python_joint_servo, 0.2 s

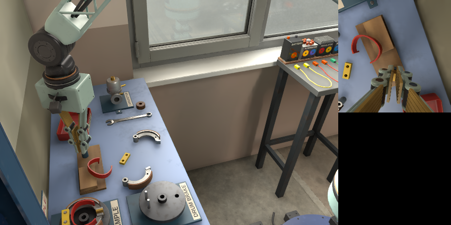R joints 24 55 79 0 46 -83, 873 -377 61, 0 0 -100, 86 -51 0, 5. Torso joints 155. Camera 805 324 694, -23 -75 -62, -95 30 -1
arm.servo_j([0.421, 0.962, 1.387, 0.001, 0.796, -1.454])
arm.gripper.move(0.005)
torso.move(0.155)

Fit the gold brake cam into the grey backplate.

arm.servo_j([0.421, 0.942, 1.383, 0.001, 0.820, -1.454])
arm.gripper.move(0.000)
